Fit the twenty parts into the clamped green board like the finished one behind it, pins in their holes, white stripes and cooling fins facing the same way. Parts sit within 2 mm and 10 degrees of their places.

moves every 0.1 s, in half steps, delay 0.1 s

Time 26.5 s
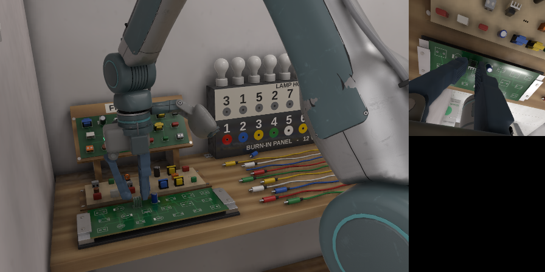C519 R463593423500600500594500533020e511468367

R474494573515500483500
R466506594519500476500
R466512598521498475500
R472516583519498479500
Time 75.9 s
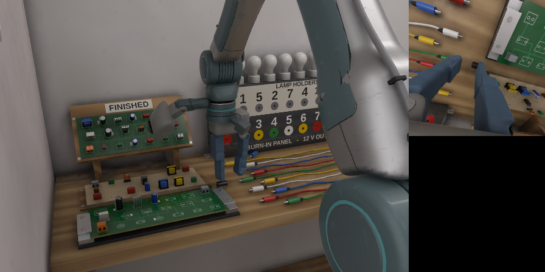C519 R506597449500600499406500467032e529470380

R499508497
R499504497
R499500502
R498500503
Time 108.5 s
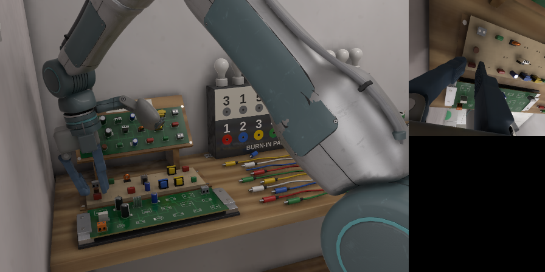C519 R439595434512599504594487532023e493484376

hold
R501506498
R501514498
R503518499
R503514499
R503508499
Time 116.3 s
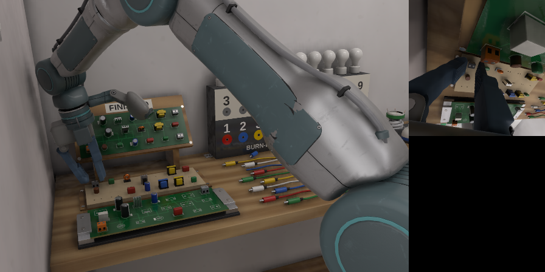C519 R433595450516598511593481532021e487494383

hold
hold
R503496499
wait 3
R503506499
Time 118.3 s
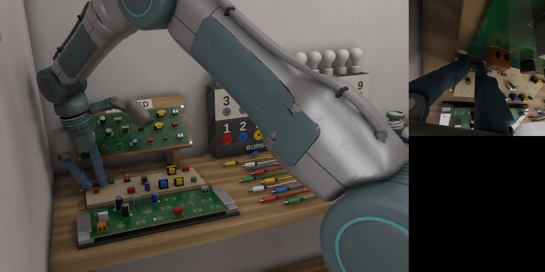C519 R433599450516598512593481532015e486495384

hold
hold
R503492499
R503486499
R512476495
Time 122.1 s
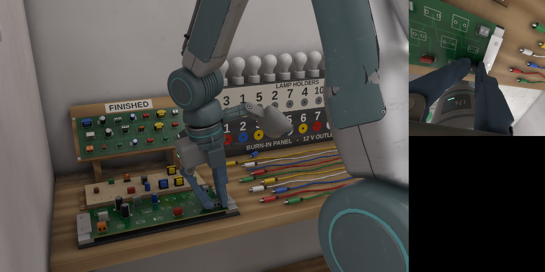C519 R503597419515598512593482531015e526461360

hold
R501500498
hold
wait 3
R502490501
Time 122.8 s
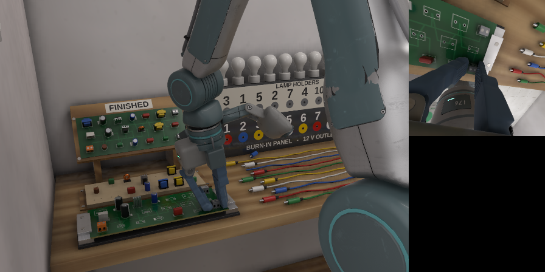C519 R503597419516598512593482531019e525461360

R501480503
R493468517503500499500
R480466535505500499508
R464474562507500495500
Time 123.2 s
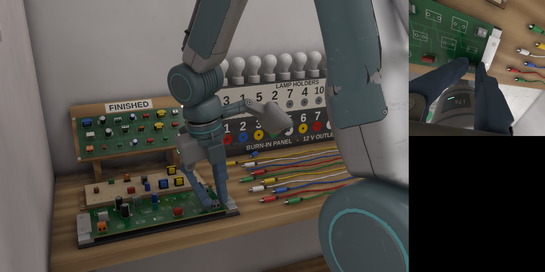C519 R503594421516598512593481531019e526461359

R454486582510498494500
R445494598512496495500
R442496603512496495500
R441498605513496494500
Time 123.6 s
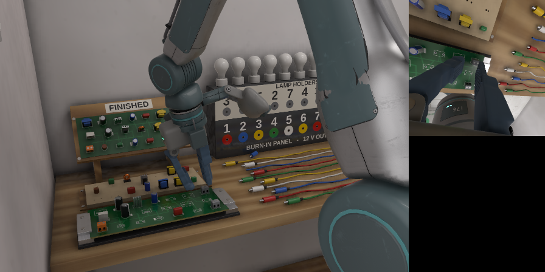C519 R495591436519597518592476531027e521465365

R441498605515496495500
R446498596514498496500
R452496586511498497500
R465498563508498498500
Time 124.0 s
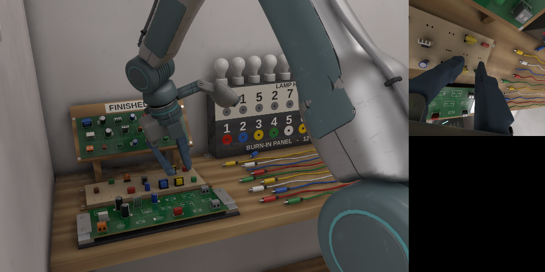C519 R483591457522594526590470531027e512473377

R477498540508496498500
R490498517
hold
hold
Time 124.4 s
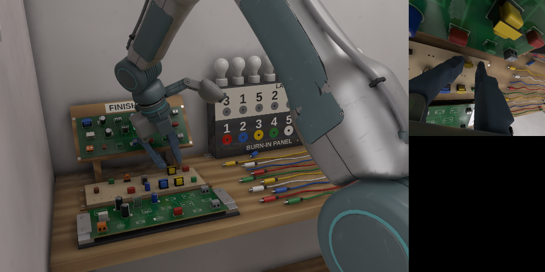C519 R478591466524592530589467531027e508478382

hold
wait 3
R501508498
R501518498
R502524497
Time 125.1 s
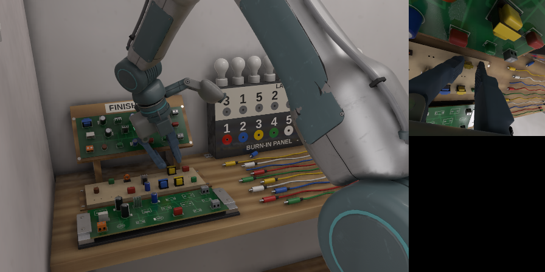C519 R478591466523592531589467531027e508479382

R501516498
R501508498
R501502498
hold
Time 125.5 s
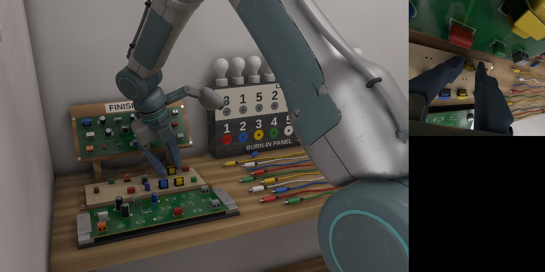C519 R478595466523592530589467531027e507480383

hold
R501498498500502500489
hold
hold
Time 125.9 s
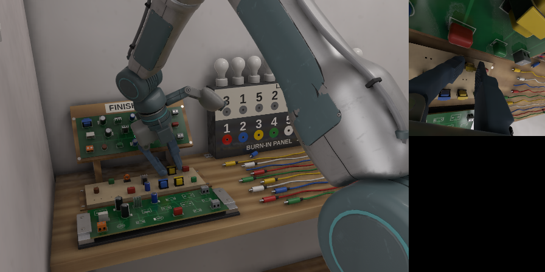C519 R478596466524592530589467530022e507480383

hold
hold
R499498497500500500493
hold
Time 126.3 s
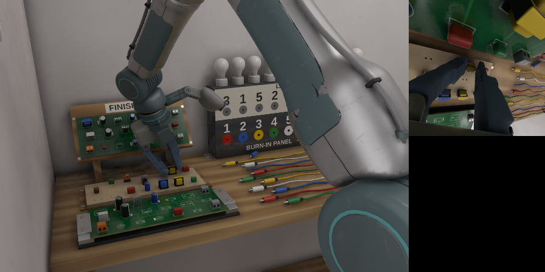C519 R478596466524592530590467530021e507480384

hold
R501498498500498500504
hold
hold
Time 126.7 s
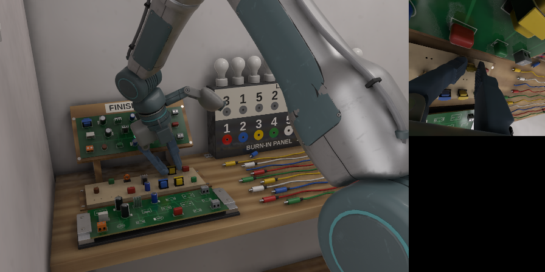C519 R478596466524592530589467531021e507480383

R501488498
R504474493
R512460472
R521458445500502500500
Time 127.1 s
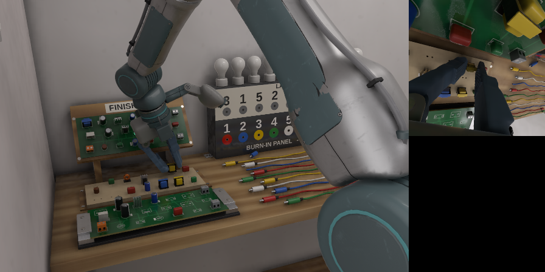C519 R478593466524592530589467531021e507479383

R528468417
R536482398
R540500389
R539514393
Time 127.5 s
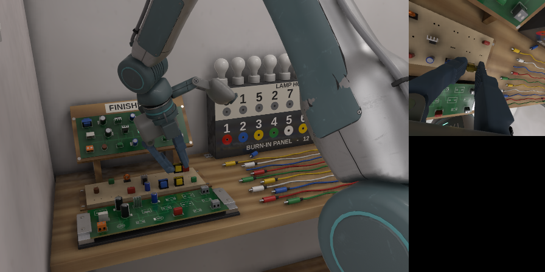C519 R484588449524592531589467530021e513470372

R531522416498502499500
R522520443
R511512469
hold
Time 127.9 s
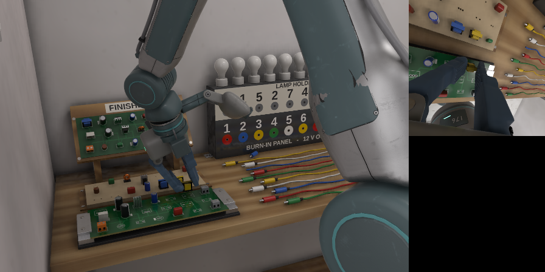C519 R489592434524592530590467530021e516465363

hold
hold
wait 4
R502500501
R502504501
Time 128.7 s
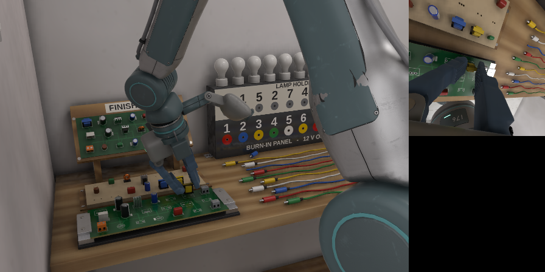C519 R489592433524592530590467530021e516465363

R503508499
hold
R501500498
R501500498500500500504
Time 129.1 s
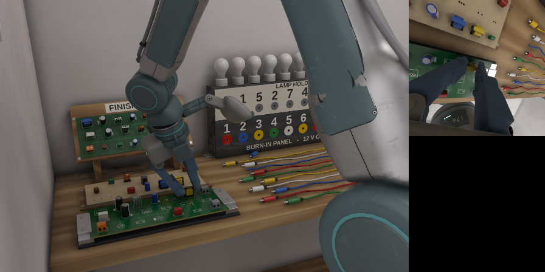C519 R489593433524592530590467529020e516465363

hold
hold
hold
hold
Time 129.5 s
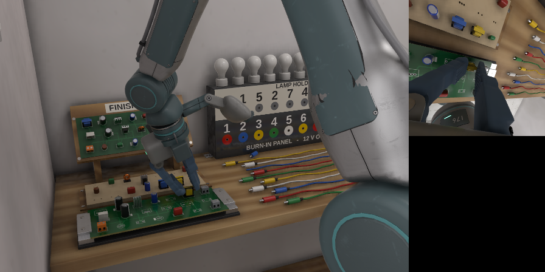C519 R489593433524592530590467529019e516465363

hold
R503498499
R501494498
R504494498500502500500
R504498498500504500500
R504504498499504502510
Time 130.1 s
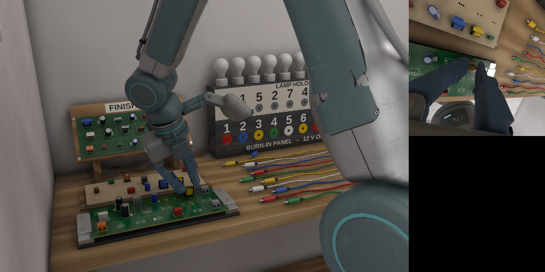C519 R489592433524592530590467529015e516465363

R501506498
R501508498
R501508498500500500497
hold
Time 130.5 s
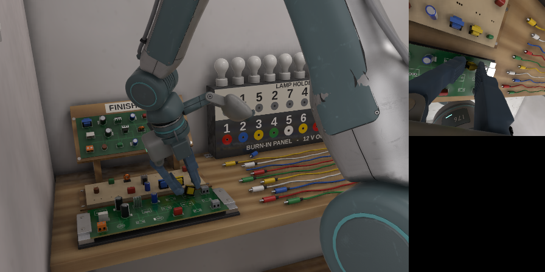C519 R490592433524592530590467527025e516465363

hold
hold
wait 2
R501504498
R501500498
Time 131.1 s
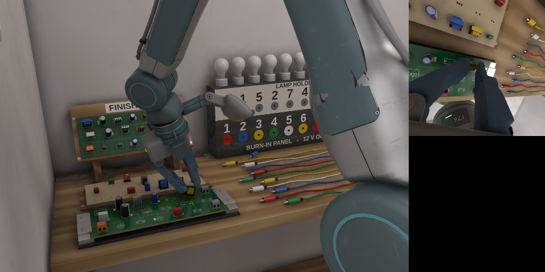C519 R490592433525592530590467527016e516465363

R501498498
R501496498
R501494498
hold
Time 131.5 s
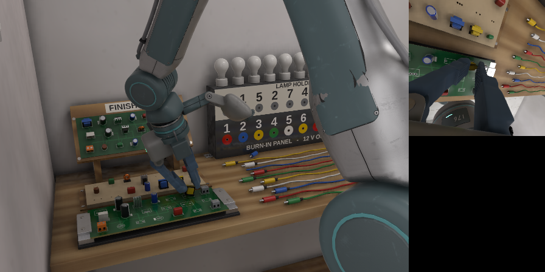C519 R490592433525592529590467528016e516465363

R503494499
R503494499500500500512
R501492498
hold
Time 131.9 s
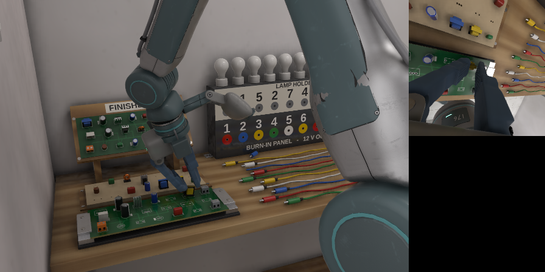C519 R490592433524592529590467528016e517465362

R501494498
hold
hold
hold
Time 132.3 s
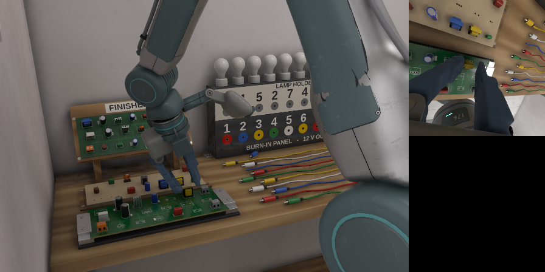C519 R490591433524592529590467528028e517464362

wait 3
R501496503500508500500
R501492505498520499484
R503492515497544498500
R505492524492568498500
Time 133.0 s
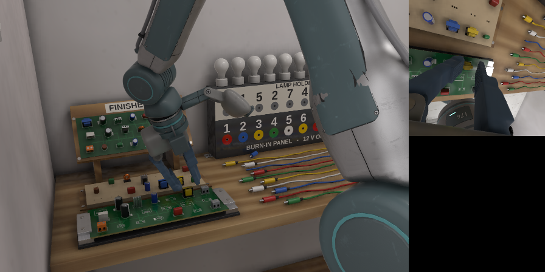C519 R490590434527593526592467520026e517465363

R507494532488592497500
R507496536485608498500
R504500537486614501500
R499502537485614505500
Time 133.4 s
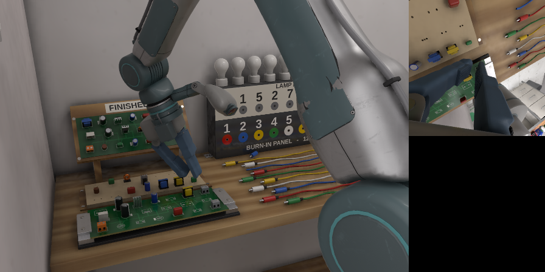C519 R491589440537593497586465462012e511473376

R499510534489608507500
R497520533490598508500
R498526524493572508500
R497522517494546506500
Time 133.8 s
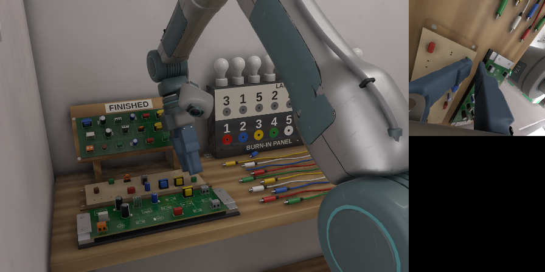C519 R490592448519593468541463417012e513484392

R499512506498522503500
hold
hold
hold
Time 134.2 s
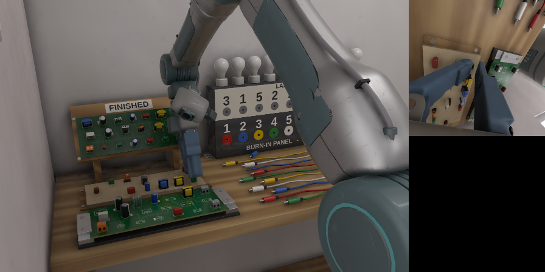C519 R490595449513593464530462412012e515488397

R499498497
hold
hold
R499498495
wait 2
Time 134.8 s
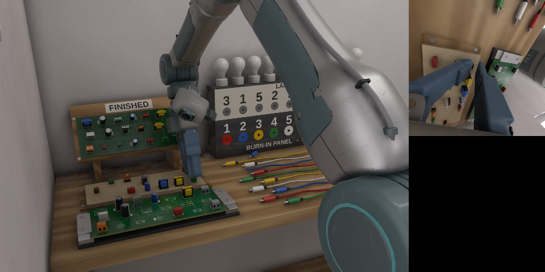C519 R490595449513593465530462412012e515488397

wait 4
R499506497
R499514497
R499518497
R500512500
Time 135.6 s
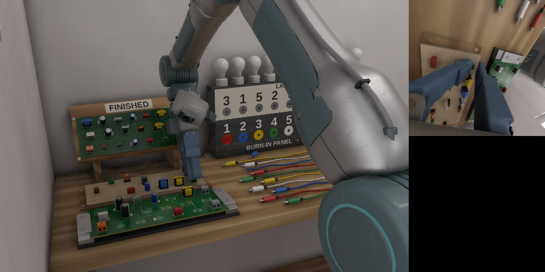C519 R490596449513593465530462412012e515488397

R501506498
R501502498
hold
hold
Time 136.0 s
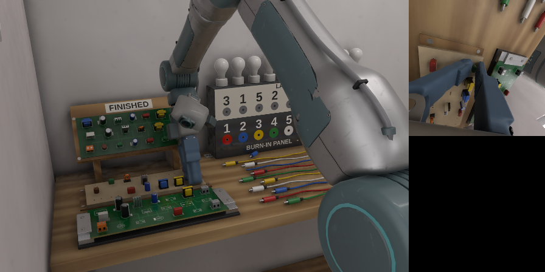C519 R490599449513593465530462412012e515489398

R499498497500500500495
hold
hold
hold
hold
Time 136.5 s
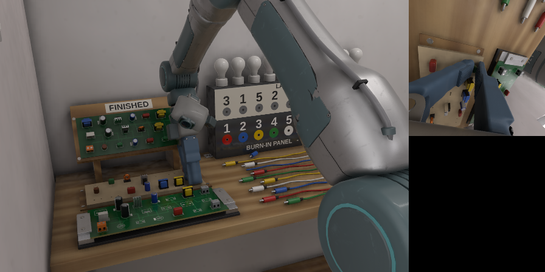C519 R490599449513593465530462412008e514489398

hold
R501496498500500500497
hold
hold
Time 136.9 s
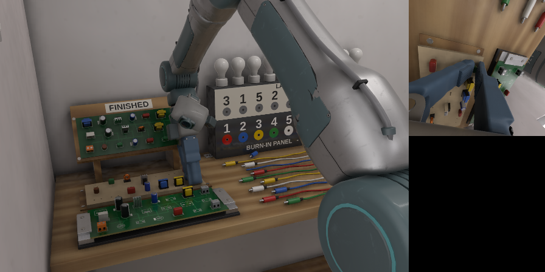C519 R490599449513593464530462412008e515489398

hold
R499486497
R500474493
R500460479
R503454460
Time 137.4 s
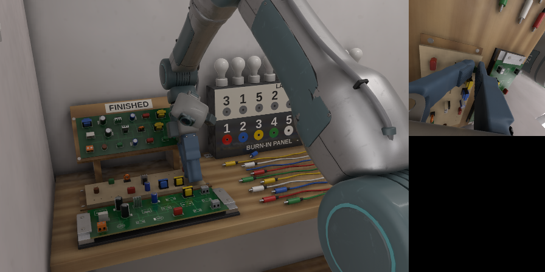C519 R490597449513593464530462412007e515488397

R504462433
R507476413
R508490403
R507498400
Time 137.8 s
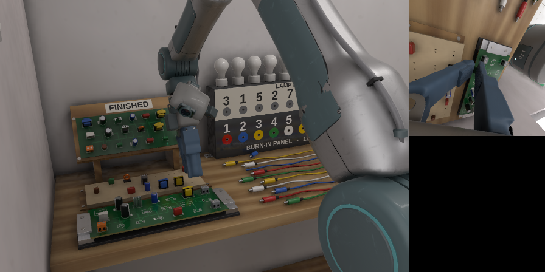C519 R490590437513593465530463412007e517479388

R508510403
R507520409
R505524431
R503522455
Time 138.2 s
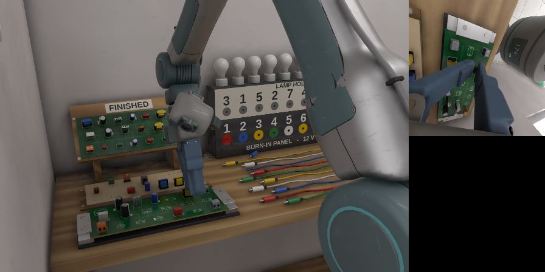C519 R492592418513593465530463412007e518471377

R502512480
R501504491
R501498498
hold
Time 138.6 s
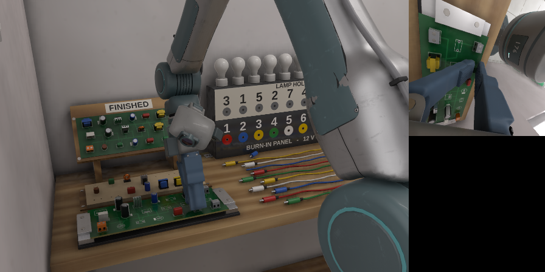C519 R492595413513593465530462412007e518470376

hold
hold
hold
R503498499
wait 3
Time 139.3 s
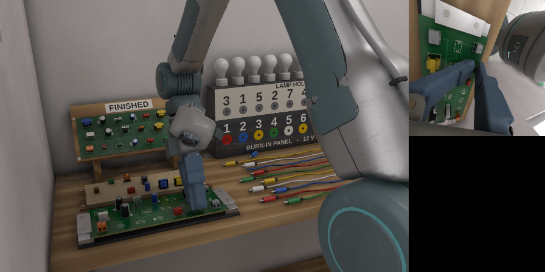C519 R492595413513593464530462412007e518471376

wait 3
R501494498
R500488500
R498482511
R497478529
R495476555
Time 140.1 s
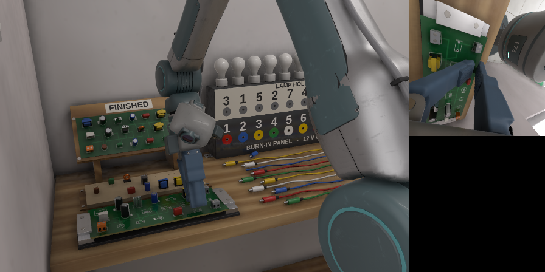C519 R492594414513593464530462412007e519470375

R495476580
R493486595
R493498600
R495516596
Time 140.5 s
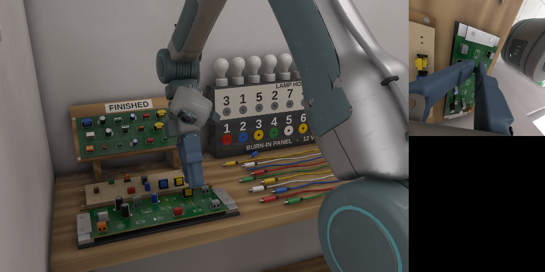C519 R491590428513593464530462413007e518475382

R496526590
R495530569
R496524546
R498514520
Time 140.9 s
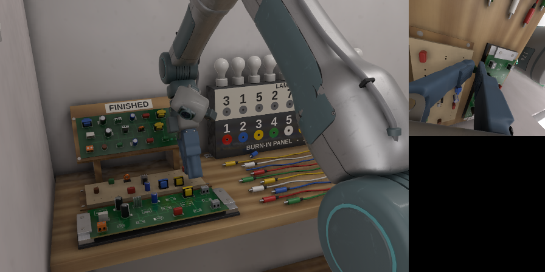C519 R490594446513592464530461413007e515486395

hold
hold
hold
hold
